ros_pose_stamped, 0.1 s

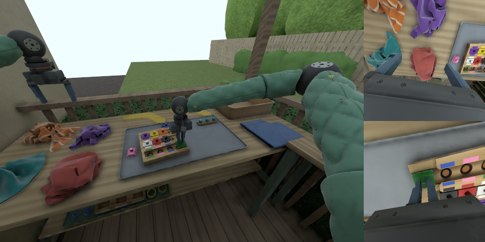R 653 -88 869, 0 0 -100, -23 97 0, 14. L 739 451 1107, 0 0 -100, 0 -100 0, 110. Camera 146 -12 1314, 84 -14 -53, -16 -99 0
right_pose: {position: {x: 0.6533, y: -0.0881, z: 0.8691}, orientation: {x: -0.116, y: 0.993, z: -0.001, w: 0.000}}
right_gripper: {position: 0.0144}
left_pose: {position: {x: 0.7391, y: 0.4511, z: 1.1070}, orientation: {x: 1.000, y: 0.000, z: -0.001, w: 0.000}}
left_gripper: {position: 0.1100}

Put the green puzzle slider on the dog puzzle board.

right_pose: {position: {x: 0.6530, y: -0.0880, z: 0.8655}, orientation: {x: -0.116, y: 0.993, z: -0.001, w: 0.000}}
right_gripper: {position: 0.0004}
left_pose: {position: {x: 0.7391, y: 0.4511, z: 1.1071}, orientation: {x: 1.000, y: 0.000, z: 0.000, w: 0.000}}
